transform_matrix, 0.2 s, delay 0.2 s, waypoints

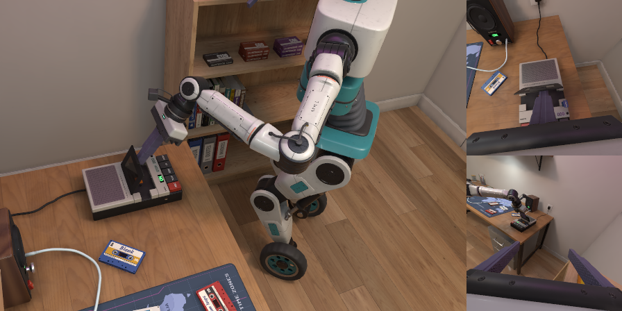R 431 -16 366, 34 81 -48, 94 -32 11, 128. L 441 580 115, 39 39 -84, 71 -71 0, 0. Camera 2 1323 1014, 17 -69 -70, -92 -36 13
right matrix: 0.061 0.940 0.337 0.431 0.487 -0.323 0.812 -0.016 0.871 0.115 -0.477 0.366; gripper: 0.128
left matrix: 0.591 0.708 0.386 0.441 0.592 -0.706 0.389 0.580 0.548 -0.001 -0.836 0.115; gripper: 0.000

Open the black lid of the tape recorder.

right matrix: 0.061 0.940 0.336 0.431 0.487 -0.322 0.812 -0.016 0.871 0.114 -0.477 0.366
left matrix: 0.589 0.709 0.389 0.464 0.592 -0.706 0.390 0.604 0.551 0.000 -0.835 0.123
